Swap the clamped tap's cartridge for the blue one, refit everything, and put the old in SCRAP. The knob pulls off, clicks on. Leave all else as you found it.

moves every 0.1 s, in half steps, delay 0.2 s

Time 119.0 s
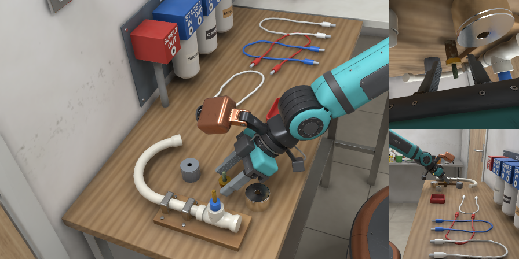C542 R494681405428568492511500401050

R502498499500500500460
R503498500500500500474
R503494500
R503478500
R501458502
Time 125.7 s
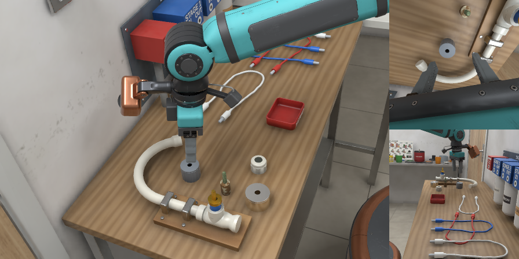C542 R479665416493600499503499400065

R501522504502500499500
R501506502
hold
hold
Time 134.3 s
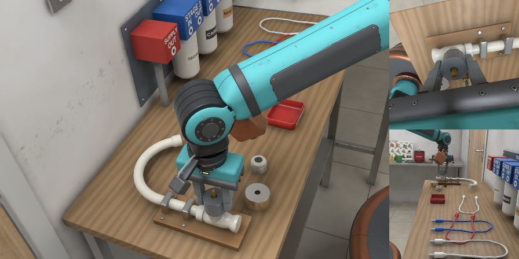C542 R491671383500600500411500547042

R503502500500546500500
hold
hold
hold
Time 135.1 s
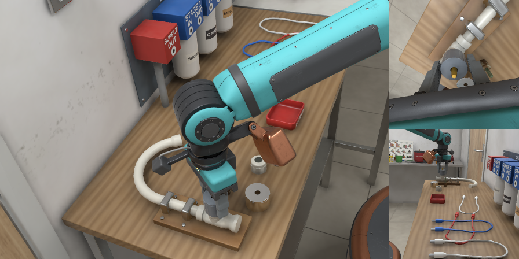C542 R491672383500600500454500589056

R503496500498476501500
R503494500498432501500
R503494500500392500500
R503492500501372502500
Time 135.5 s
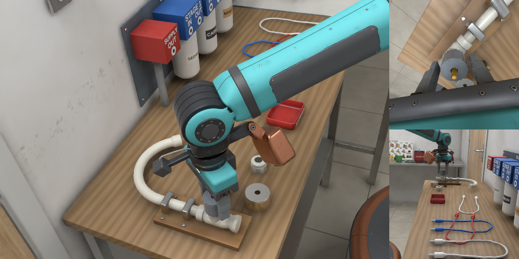C542 R491672383500600500448500585056

R502494499501368502500
R503496500500368500500
R503496500500368500500
R501498502500368500500
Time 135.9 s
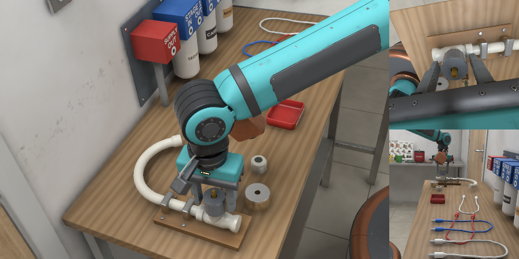C542 R491671383500600500403500525056

R503496500498368501500
R503498500500368503500
R503496500500368503500
R503496500500368503500
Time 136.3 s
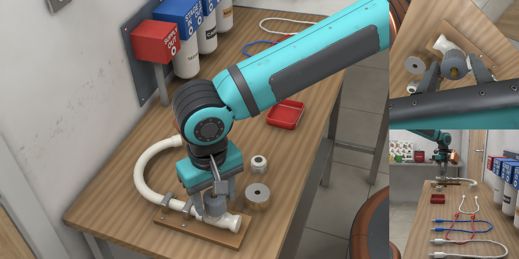C542 R491671383501600500415501447056

R503496500500368500500
R503498500500368500500
R503498500500366500500
R503498500498366501500
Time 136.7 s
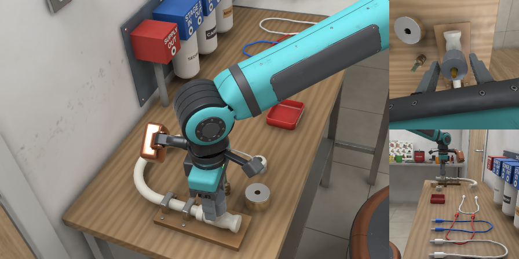C542 R491671383500600500481500402056

R501496502498368501500
R501496502498368501500
R501496502500368500500
R503498500500368500500
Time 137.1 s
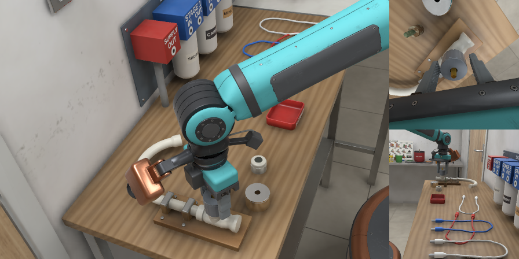C542 R491671383500600500559500419056

R503498500500368500500
R503498500500368500500
R503496500500392500500
R503498500500436500500
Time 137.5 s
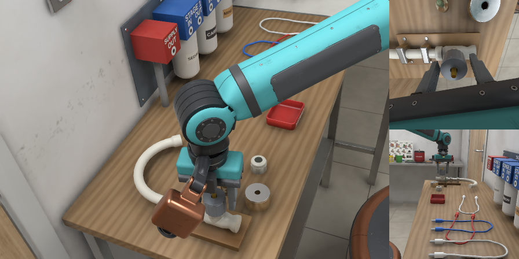C542 R491671383500600500599500488056

R503498500499476498500
hold
hold
hold
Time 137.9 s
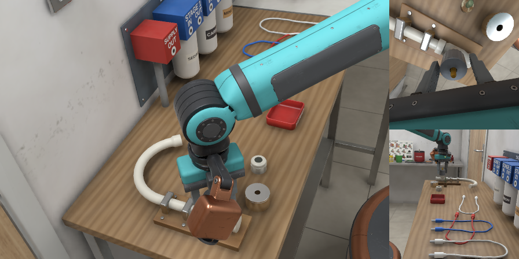C542 R491671383500600500596500526056

R503496500500500500460
R503496500500500500460
R503496500500500500460
R503496500501500502490
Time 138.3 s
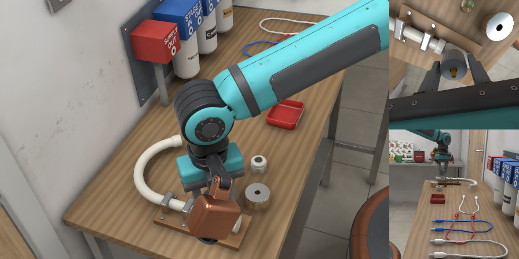C542 R491671383500600500596500526042

R503496500500524500490
R503496500500568500490
R503498500500608500500
R503498500501628502500
R503498500501632502500
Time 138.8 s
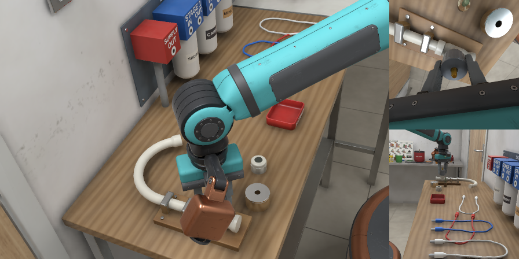C542 R491671383501600500599500512041

R503498500500632500500
R503496500500632500500
R503496500500632500500
R503496500500632500500
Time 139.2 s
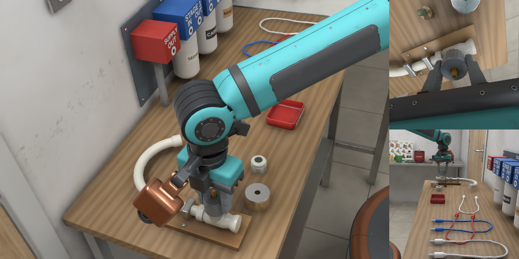C542 R491671383500600500578500437041

R503496500502632499500
R503496500502634499500
R503496500502634499500
R503496500500634500500
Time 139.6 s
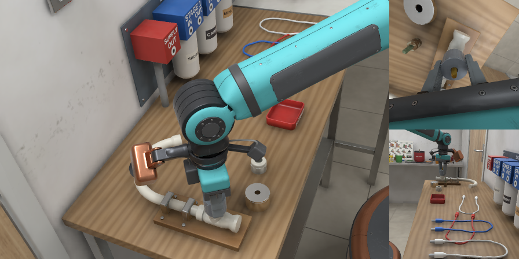C542 R491671383500600499508500400041

R503496500500632500500
R503496500500632500500
R503496500499632498500
R503496500499632498500
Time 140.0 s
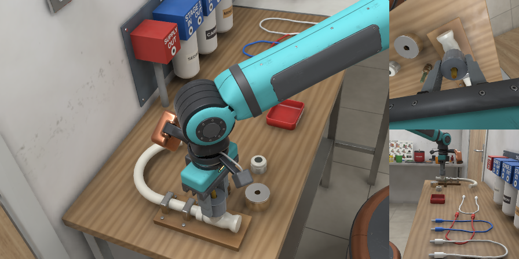C542 R491671383499600500432499427041

R503496500499632498500
R503496500499632498500
R503496500499632498500
R503496500499634498500
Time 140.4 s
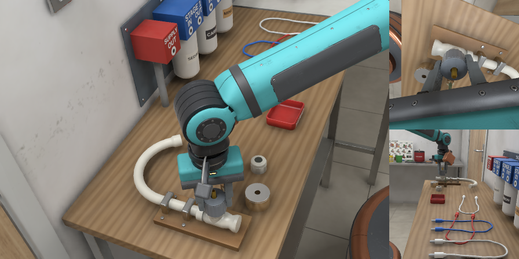C542 R491671383499600500400499499041

R503496500499634498500
R503496500499608498500
R503496500499564498500
hold
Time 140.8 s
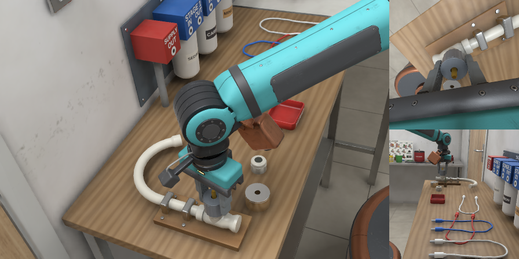C542 R491671383500600501431499573041

hold
hold
R503496500497500500514
hold
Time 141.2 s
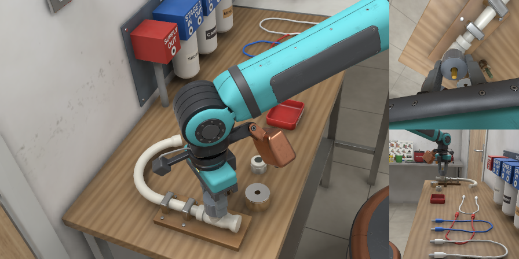C542 R491671383500600501454499589041

hold
R503498500500500500500
R503498500500492500500
R503498500500454500500
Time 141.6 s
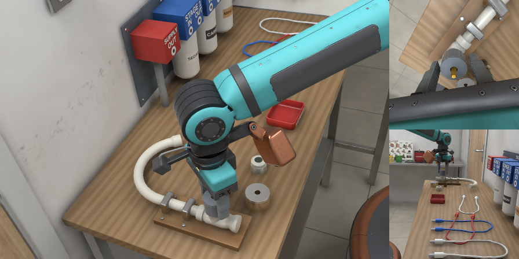C542 R491671383500600500454500589055

R503496500500412500500
R502496499500380500500
R502496499500370500500
R502498499500366500500
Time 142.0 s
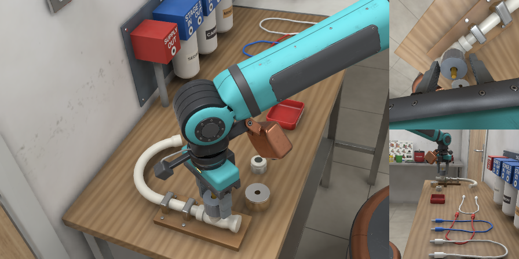C542 R491671383500600500435500576055

R503498500500366503500
R503498500500368503500
R503496500500368503500
R503496500501368502500
